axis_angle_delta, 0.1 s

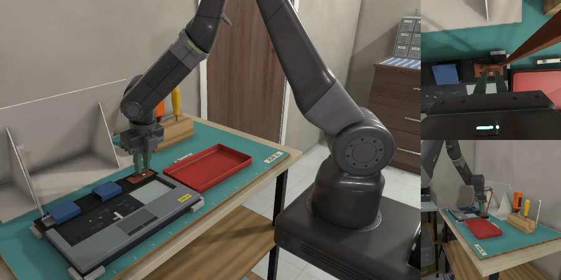R 544 213 874, 17 0 -99, -1 -100 0, 19. Base. Camera -119 666 1325, 60 -67 -43, -75 -67 -1

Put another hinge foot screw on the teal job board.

position: 0.0 0.0 -0.2; rotation: 0.98 -0.18 0.06 0.1
base: 0.0 0.0 0.0
